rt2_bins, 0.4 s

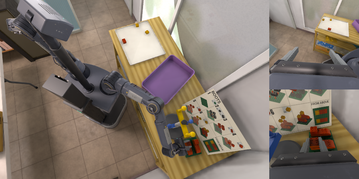R -78 -878 74, 52 -66 -54, -79 -62 0, 30. L 217 423 318, 71 -34 -62, -43 -90 0, 110. Base. Camera -247 -487 1156, 33 13 -94, 43 -90 2

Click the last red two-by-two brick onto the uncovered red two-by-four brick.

0 128 128 125 128 128 128 252 128 128 128 128 128 128 0 128 128 128
